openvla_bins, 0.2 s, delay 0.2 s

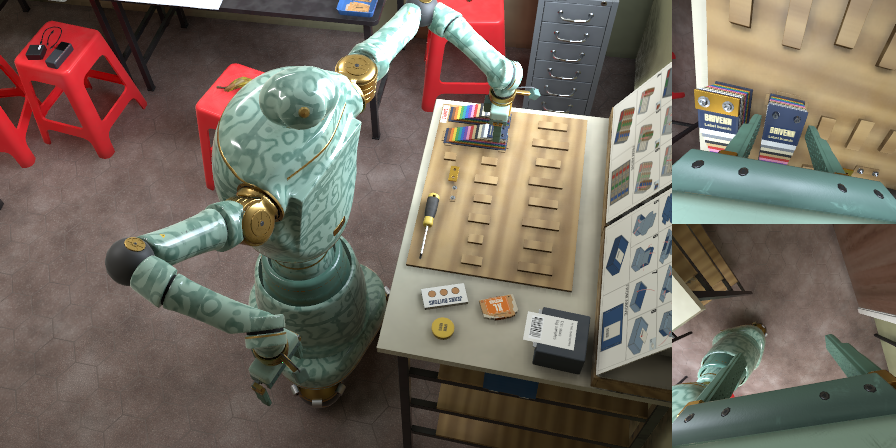R -113 320 1595, 9 57 82, -51 73 -45, 110. L 456 -268 2137, 9 57 82, -25 81 -54, 62. Base. Camera 1701, -9 -57 -82

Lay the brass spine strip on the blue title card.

128 128 128 128 128 128 255 104 146 118 128 128 128 129 128 128 128
